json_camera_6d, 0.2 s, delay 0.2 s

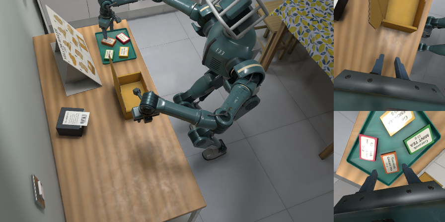R -340 -458 1760, -6 56 83, -35 77 -54, 68. L -105 34 1337, -18 33 93, 94 -23 26, 30. Base. Camera 2120, 6 -55 -83
{"right": {"position": [-0.340, -0.458, 1.760], "rotation": [0.936, 0.321, -0.142, -0.345, 0.767, -0.541], "gripper": 0.068}, "left": {"position": [-0.105, 0.034, 1.337], "rotation": [-0.298, -0.915, 0.274, 0.938, -0.227, 0.263], "gripper": 0.030}, "base": [0.000, 0.000, 0.000]}

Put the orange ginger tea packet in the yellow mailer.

{"right": {"position": [-0.344, -0.448, 1.772], "rotation": [0.938, 0.319, -0.137, -0.341, 0.769, -0.540], "gripper": 0.068}, "left": {"position": [-0.105, 0.034, 1.337], "rotation": [-0.295, -0.915, 0.276, 0.939, -0.224, 0.262], "gripper": 0.030}, "base": [0.000, 0.000, 0.000]}
